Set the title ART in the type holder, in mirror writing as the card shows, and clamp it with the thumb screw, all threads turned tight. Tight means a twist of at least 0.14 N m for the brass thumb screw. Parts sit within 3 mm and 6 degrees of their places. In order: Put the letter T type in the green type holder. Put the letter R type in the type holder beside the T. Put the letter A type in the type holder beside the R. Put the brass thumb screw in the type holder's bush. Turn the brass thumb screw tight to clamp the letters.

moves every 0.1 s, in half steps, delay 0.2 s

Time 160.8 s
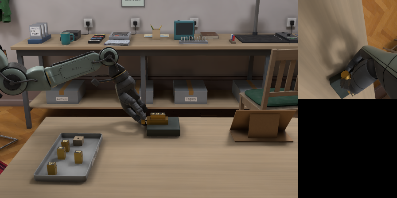C520 R494628551560551438501576564013t520533648i521578650m508552590r487548579e382588545

R501502498509500499500t501509498i501490497m500500497r500500498
R501502498515500499500t501515496i502483495m500499496r500500496
R499500496519500500500t502517495i503482494
R499498496528500499500t502518495i503482494m500500496r500500496
R500498494536500500500t502517495m500500496r500500497
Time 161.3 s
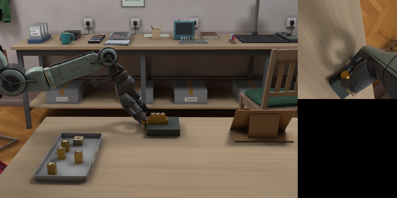C520 R494628551560555442502572570011t520534648i521576650m508552587r487548577e382589543

R500498494539500499500m500500496r500500497
R500498494539500499500m500500496r500501497
R500500494539500499500
R500500494539500499500m500500496r500501497
R499500491539500499500
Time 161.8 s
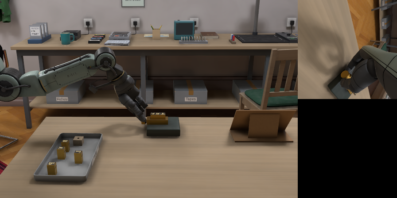C520 R494627550561570462502546589010t520535648i521576650m508552581r487549572e380591535

R499502491539498499500i503482495m500501497r500501498
R501502492539500499500
R501502492539500499500m500502499r500502499
R498504493539500499500
R498504493539500499500
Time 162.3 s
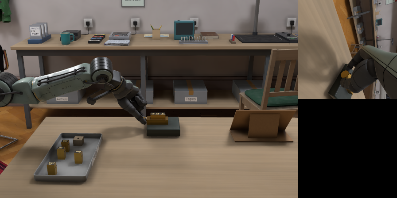C520 R494627550561578490502511599010t519535648i521576650m508553576r487550569e378593527

R501504492539500499500
R500506494539500499500
R500506494539500499500
R500506494539498499500
R500508494539498499500
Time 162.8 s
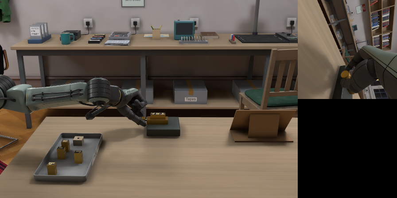C520 R494627549562576519502474597011t519535648i521576650m508554576r487552568e377593520

R501510496539500499500
R503512497539500499500
R503510497536498500500t505515496r500500499
R502510501523498500500
R503508503
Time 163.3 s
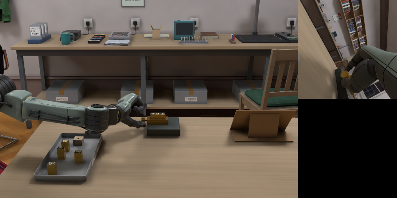C520 R494627548563563545502441581010t518536648i521576651m508554576r487552568e380591515

hold
hold
Rt503512497i502486495
R502506505496500501500t501504499i500495499
R502504507480500501500t500499500i500501500
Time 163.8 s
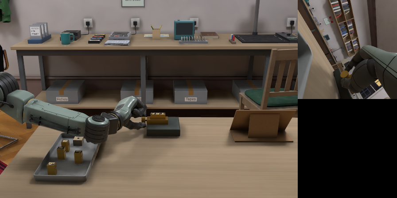C520 R494627548563558552501433574010t519536648i521576651m508554576r487552567e382589513

R501504509468498501500
R501502509461500501500t500499500i500501500
R502500507461500501500
R502500507461500501500t500497500i500502500
R502498507461500501500t499495500i499505499m500499503r500498504
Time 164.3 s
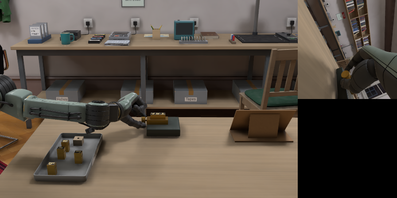C520 R494628549562569536502452588014t519534648i521579651m508554576r487552567e379591516

R502498507461500501500t499493500m500499507r500497507
R500500506463500502500t499494501i499502500m500500507r500497508
R500502506463500502500t499495501m500500507r500499507
R500502506461500501500t500498501m500500503r500500505
R502502507462500499500t500503500m500500503r500500503
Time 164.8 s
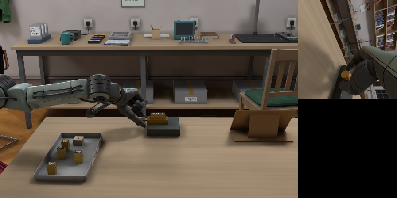C520 R494627549562578509502487599023t519526649i520583650m508553583r487548575e378593521

R499502508464500500500t500505500m499500503r500500502
R499502508463500502500
R502502507461500501500m500500502
R502504507461500501500m500500502
R500504506463500502500
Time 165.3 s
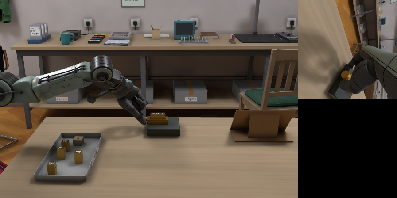C520 R494627550561577481502523597019t519529649i520583650m508553588r487548579e378592528

R500504506463500502500i500500499
R500506506461500501500
R500506506461500501500
R500506506461502501500
R500506506463502502500
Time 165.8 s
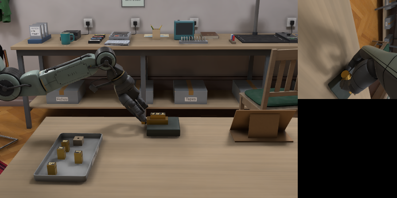C520 R494628550561565455501556583019t519530649i520583650m508553590r487548579e380591537

R500508506466500500500
R501506504478500501500
R499502502
hold
hold
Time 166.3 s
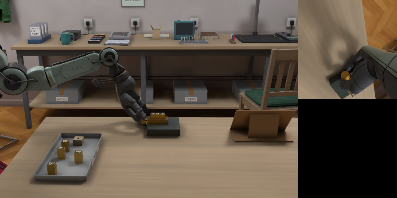C520 R495628551560551438501577564019t519530649i520583650m508553590r487548579e382588545

Rt500503500
Rt500506500i500497501
Rt500506500
R501502498503498499500t500506499i500496500
R501502498504498499500t500500499i500494500
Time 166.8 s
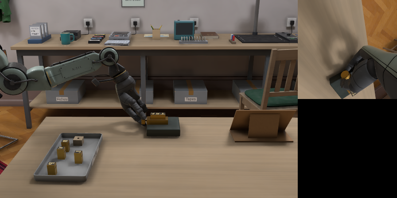C520 R494628551560551438501576564014t519534649i520581650m508553590r487548579e382588545

R500502500508500501500i500494500
R500502500515500501500t500504499i500497499
R501500496520500499500t501513497i501492497m500499497r500500498
R499498496529500498500t502519495i502487495m500499496r500500496
R500500494536500500500t502520495i502484495
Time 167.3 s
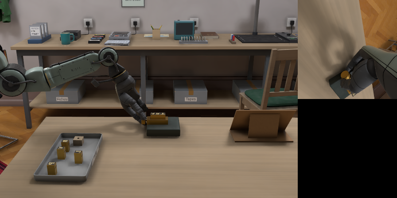C520 R495628551561556443501571571012t519534648i521577650m508553590r487548579e382589543

R500500494538500501500t503518495m500500496r500500496
R499500496539500499500m500500496r500500497
R499500496539500499500m500500496r500500497
R500500494539500499500m500500496r500501497
R500502494539500499500
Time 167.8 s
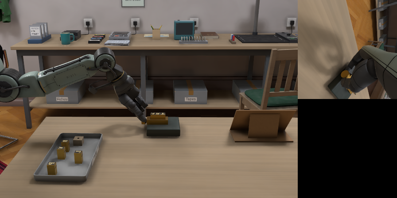C520 R495627550561571465502543590010t519536648i521577650m508552583r487549573e380591535

R500502494539500499500m500500496r500501497
R500502494539500499500
R500502494539498499500m500501497r500501497
R500504494539498499500
R500504494539500499500
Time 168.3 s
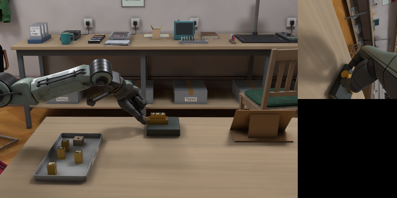C520 R495627549562578493502507600010t519536648i521577650m508552577r487550569e378593527

R500504494539500499500
R499504496539500499500
R499506496539500499500
R499506496539500499500
R501508496539498499500
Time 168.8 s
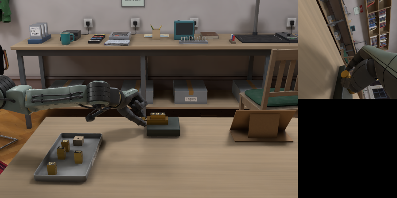C520 R494627549562575522502471596010t518536648i521577650m508553576r487551567e377593520

R503508497540498500500
R503512497540498500500
R504512499536498500500t506516496m500501499r500501500
R505512504523500500500
hold
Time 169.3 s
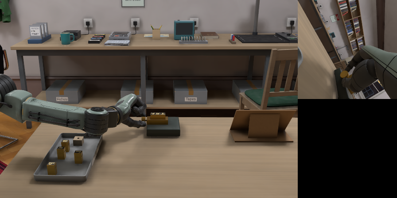C520 R494627547563562547502438579008t516539647i521577650m508553576r487551567e380590514

hold
Rt505510498i502488497
R505510510495496502500t502504499i501496499
R504510512482496502500t500499500i500501500
R503508514470498502500
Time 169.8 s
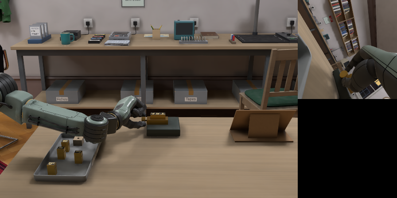C520 R494627547564558551502433574007t517539647i521577650m508554575r487552567e381589513

R503506516463500502500t500499500
R503506514463500502500t501499500i500500499
R504504512463498502500t501497500i500502500
R505504510463498502500t501497500i499504500
R503504510463500502500
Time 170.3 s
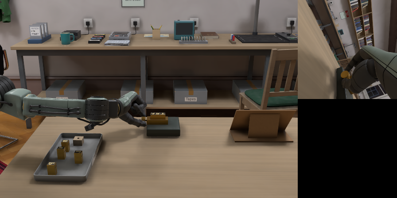C520 R494627548562571532502457590012t516536647i520579650m508554575r487552567e378592517

R501502509461500501500i500501500
R501500509462500499500t501499501
R502500507464500500500i500499500
R500502506463500502500
R502500507466500500500t500502500
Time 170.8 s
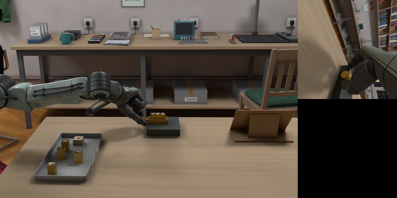C520 R494627549562578506502491600017t517532648i520582650m508554575r487552567e377593522

R501502504480500501500
R500502500t499502499
hold
R500502500500500500500
hold
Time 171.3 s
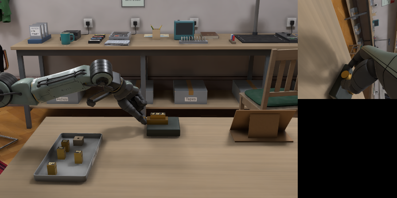C520 R494627549561579491502510599016t517533648i520582650m508554575r487552567e378593526

Rt503497501i500499500m500498514r500497512
Ri501496500
Rt502497501
Ri500496500
R500502500503500499500i500496500r500500501
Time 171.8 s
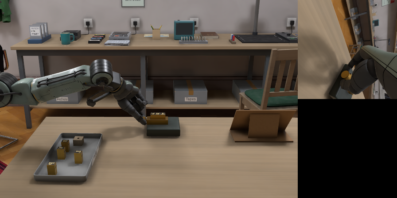C520 R494627550561579491502510599015t519531648i521579650m508552588r487548578e378592526

R500502500504500499500i500496500
R501502498506500500500t500501500i500499500
R501502496513500500500t501507499i501494498m500500499r500500499
R500502494520500499500t501516496i502486495m500500496r500500496
R501502492528500499500t502523493i503478492
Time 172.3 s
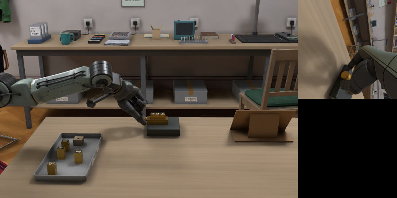C520 R494627550561579494502506600014t519531648i521576650m508552589r487548580e378593526

R500502494534500500500t503522493i504477491m500500496r500500496
R499502491539500499500t503522493i504476491m500500496r500500497
R499502491539500499500m500500496r500500497
R498504493537500498500m500500496r500500497
R500504494539500499500t503521494m500500496r500501497
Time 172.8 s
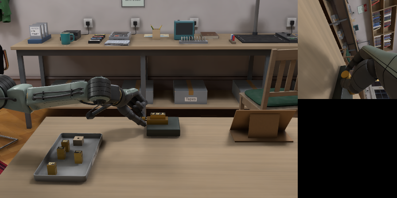C520 R495627549562577518502476597010t519535648i521575649m508553583r487549574e378593521

R502506494539500499500
R502506494539500499500m500500497r500501497
R500506494539498499500
R502508494535498498500m500501498r500501498
R501506496522500499500t503518495i504478492r500502498
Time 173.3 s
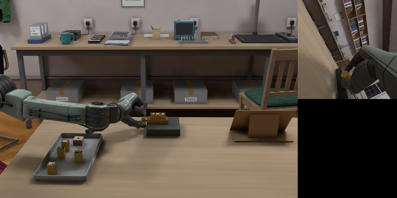C520 R494627549563565543502444583010t519535648i521575650m508553577r487550569e379591516

Rt502514496i503482494m500501499
Rt503517496i504478493
Rt503519494i504476491
Rt502512497i502484495
Rt500504499i500495498
R501504503498498499500t500499500i499500500
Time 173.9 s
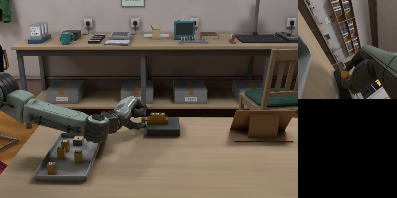C520 R494628548563559551502434575010t519535648i522576650m508554576r487552567e382589514

R501502504483498500500t500499500i500501500
R502500505470500500500t500499500
R502498505464500500500t499499500i500501500
R500498506464500500500t499497500i500502500
R500498506463500502500t499497500
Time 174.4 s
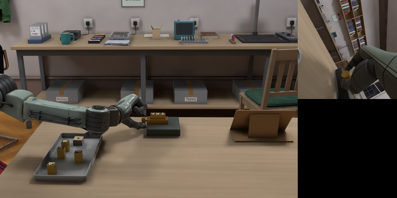C520 R494628549563566541502446584014t520534648i521578650m508554576r487552567e380591515

R502500505463500502500t499497500
R502500507464500500500t499499500i499502500m500499503r500499503
R500500506462500499500
R500500506461500501500
R500502506463500502500m500500503r500499503
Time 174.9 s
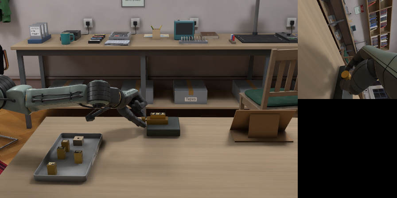C520 R494627549562577515502479598018t520531648i521581650m508553577r487551569e377593520

R502502507463500502500t501500501i500501500m500499506r500498505
R502502507463500502500m500500505r500499506
R499502508463500502500t501500501m499501505r500499506
R499504508463500502500m499501504
R500504506463500502500r500499503
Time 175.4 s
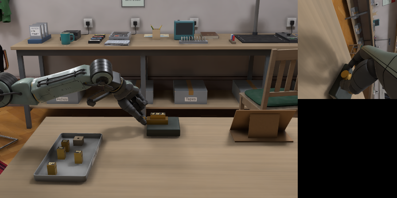C520 R495627549561578487502515599018t519530649i520583650m508552584r487549576e378593527

R502504505466500500500m500500502
R501502504478500501500m500500502r500500501
Rt500499500
Rm500500502
hold
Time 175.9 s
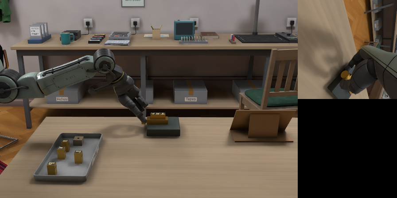C520 R494627550561572467502541591019t520530649i520583650m508553588r487548580e380591534

Rt500503500i500497500
Rt500506500i500494500
R500504500i500494500
Rt500505500i501493500
R500502500503500499500t500501500i500498500
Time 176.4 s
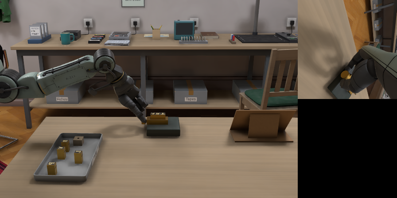C520 R494627550561572467502541591013t519533649i521578651m508553590r487548580e380591534

R501502498504500499500t501510497i501490497m500500498r500500499
R501502498508500501500t502520494i503481493m500500496r500500496
R501502498513500500500t503526491i505474490
R499500496520500499500i504475491m500500496r500500496
R499500496529500498500m500500496r500500497
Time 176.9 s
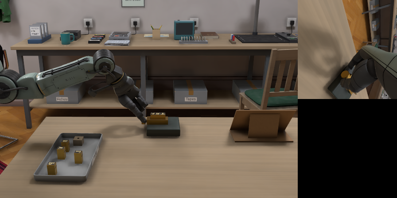C520 R495627550561574470502536593011t519535649i521576650m508553587r487548577e380591533

R500500494536500500500m500500496r500500497
R500500494539500499500m500500496r500501497
R502502494539500499500
R502502494539498499500t506523493m500500497r500501497
R502502494540498500500t507523493m500500497r500501497
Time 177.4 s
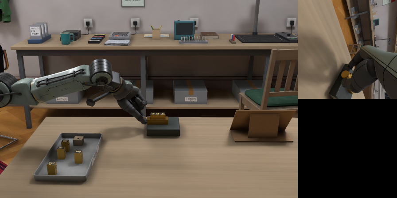C520 R494627549561579495503504600009t517537648i521576650m508553580r487549572e378593525

R502504494541500498500
R502504494541500498500m500501497r500501498
R500510494539500499500
R501512496539498499500
R501512496540498500500
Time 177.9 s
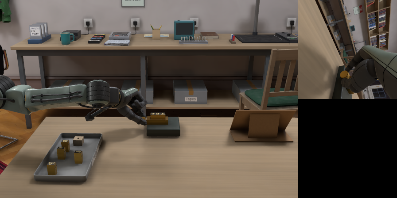C520 R494626549562575522502470596009t517537648i521576650m508554576r487551568e377593520

R501514498540498502500
R503518499538498501500
R502518501536500500500t509521494r499501500
R503516503523500500500
hold
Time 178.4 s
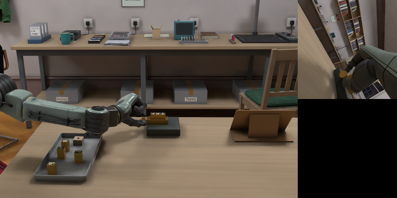C520 R494626547563562547502438579007t516539647i521575650m508554576r487551568e380590514

Rt508516495i503481493
Rt508511497i502485495m500500501
Rt506506499i501491497r500500501
Rt502502499i500497499
R500516511t500501500i500500501m500500499r500500499
Rt500499500i500500501m500500499r500500499
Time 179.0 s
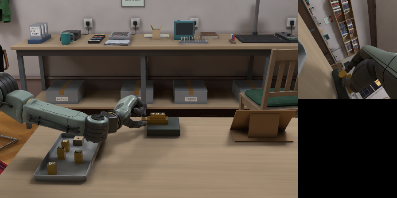C520 R495626547564558551502433574007t517539647i521575650m508554576r486552568e382589513

R500514511497498501500i500500499
R502512511493498502500
R502512511487498502500t502497501i500502499
R502510513478498503500t503492502i499505500m500498503r500499504
R502510513470498502500t504490502i499506500m500499505r500499506
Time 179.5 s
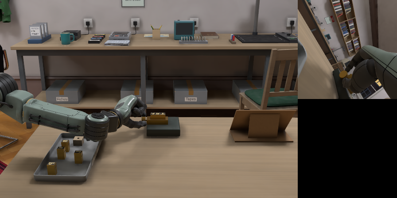C520 R494626547563560549502435576009t515538647i521577650m508554575r486552567e382589513

R502510513463500502500t506488502m500498509r501499506
R502510511463500502500t506488502i500501500r501499506
R503508510463500502500t506489502m500500503r500499505
R504508508463500502500t503494501m500500503r500498505
R502502507463500502500t499503500
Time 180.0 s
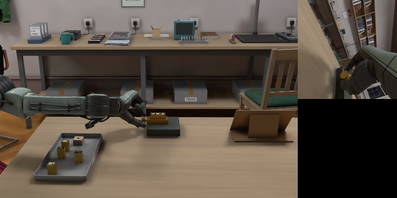C520 R494627549562573527502464593023t522525649i520583650m508551584r487550577e378593518

R498500506463500502500t497505500m500500503
R498500506463500502500t497505500m500500503
R499502508463500502500m500501502
R502502507464500500500m500501502
R500502506464500500500
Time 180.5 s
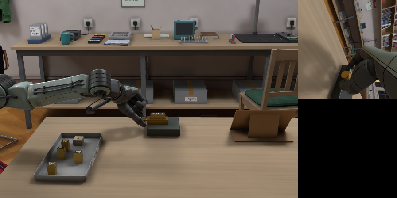C520 R494627549562579503502495600019t520529649i520583650m508551588r487548580e378593523

R500502506465500502500
R500502506465500502500
R500504506464500500500
R502504507466500500500
R501502504478500501500
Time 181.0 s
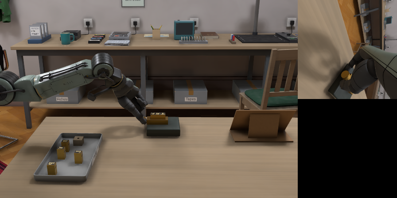C520 R494627550561575476502529596019t519530649i520583650m508552589r487548580e379592530

hold
hold
hold
R481502500503500497500t500496500i499503500
R461494501506498494500t500493500i499507500
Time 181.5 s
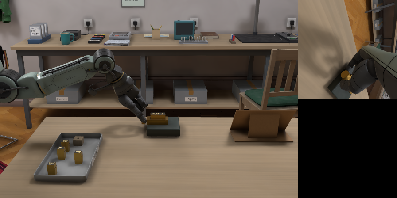C520 R494627550561572467502541591019t519530649i520583650m508552589r487548580e380591534

R465466498512494490500t500493500i499507500
R478436496517494483500
R491424495519494482500
R497426497519494482500
R499436496516496485500
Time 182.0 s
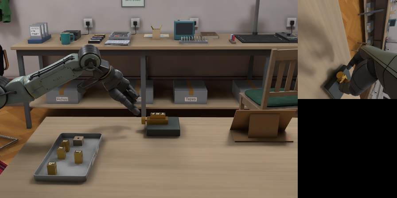C520 R488617550569568476502531595030t519522649i519590650m508552590r487548580e371597531

R499454497510498491500
R501476498
hold
hold
hold
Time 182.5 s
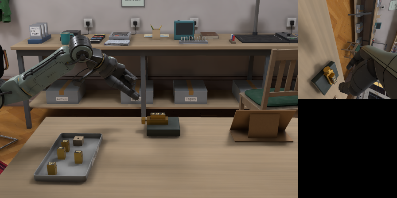C520 R488604550576563485502521598030t519522649i519591650m508552590r487548580e370597528

hold
hold
hold
hold
hold
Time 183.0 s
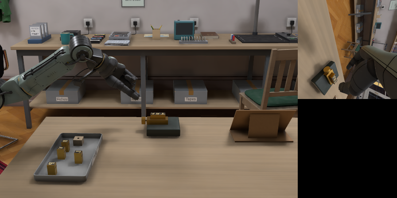C520 R488604550576563485502521598030t519522649i519591650m508552590r487548580e370597528

hold
hold
hold
hold
hold
